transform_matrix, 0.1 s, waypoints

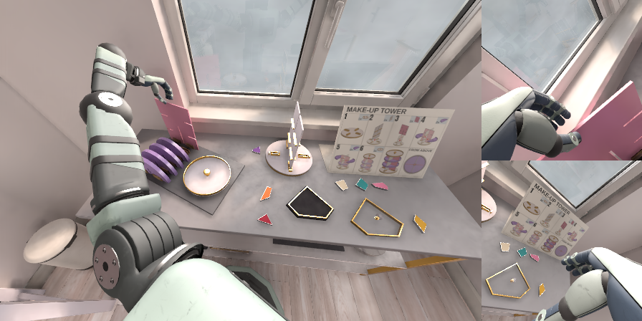R 466 -251 385, -1 0 -100, 100 0 -1, 81, tips 13 -10 103, 18 89 104, 3 90 105, -11 90 102. L 469 661 266, 9 -20 -98, -99 -11 -7, 21, tips 13 -23 104, 18 -57 105, 3 -57 105, -11 -57 102. Base. Head 34 50. Camera 119 42 622, 53 36 -77, 56 -83 0
right matrix: 0.002 1.000 -0.005 0.466 1.000 -0.002 0.003 -0.251 0.003 -0.005 -1.000 0.385; gripper: 0.081; thumb: 0.013 -0.010 0.103; index: 0.018 0.089 0.104; middle: 0.003 0.090 0.105; ring: -0.011 0.090 0.102
left matrix: 0.094 -0.992 0.090 0.469 -0.974 -0.111 -0.200 0.661 0.208 -0.068 -0.976 0.266; gripper: 0.021; thumb: 0.013 -0.023 0.104; index: 0.018 -0.057 0.105; middle: 0.003 -0.057 0.105; ring: -0.011 -0.057 0.102
base: 0.000 0.000 0.000
head: 0.598 0.872

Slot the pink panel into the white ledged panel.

right matrix: 0.000 1.000 -0.001 0.464 1.000 0.000 0.000 -0.247 0.000 -0.001 -1.000 0.388
left matrix: 0.084 -0.992 0.090 0.466 -0.974 -0.101 -0.200 0.664 0.208 -0.070 -0.976 0.264; gripper: 0.022; thumb: 0.013 -0.022 0.104
head: 0.595 0.872
